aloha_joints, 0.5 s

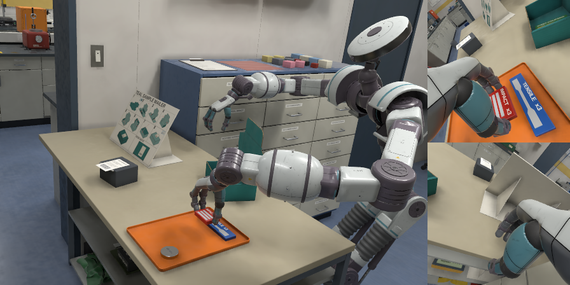R joints 49 79 -25 119 66 -56 22, 646 -409 141, 6 2 -100, 96 26 6, 50, tips 21 23 153, 30 93 155, 6 94 154. L joints 93 58 -69 81 105 -63 -48, 791 359 86, -1 -1 -100, -46 89 0, 68, tips 21 -16 153, 34 -105 155, 9 -106 154. Torso joints 461. Base. Camera 1008 1533 759, -17 -93 -33, -98 15 9
[1.615, 1.005, -1.205, 1.406, 1.839, -1.107, -0.838, 0.58, 0.021, -0.016, 0.153, 0.034, -0.105, 0.155, 0.009, -0.106, 0.154, 0.849, 1.372, -0.433, 2.080, 1.157, -0.980, 0.388, 0.42, 0.021, 0.023, 0.153, 0.030, 0.093, 0.155, 0.006, 0.094, 0.154, 0.461, 0.000, 0.000, 0.000]

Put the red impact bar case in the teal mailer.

[1.697, 0.926, -1.218, 1.523, 1.852, -1.201, -0.789, 0.45, 0.024, -0.056, 0.144, 0.033, -0.085, 0.153, 0.008, -0.085, 0.151, 0.851, 1.372, -0.432, 2.080, 1.157, -0.980, 0.388, 0.42, 0.022, 0.023, 0.153, 0.029, 0.093, 0.155, 0.006, 0.094, 0.154, 0.460, 0.000, 0.000, 0.000]
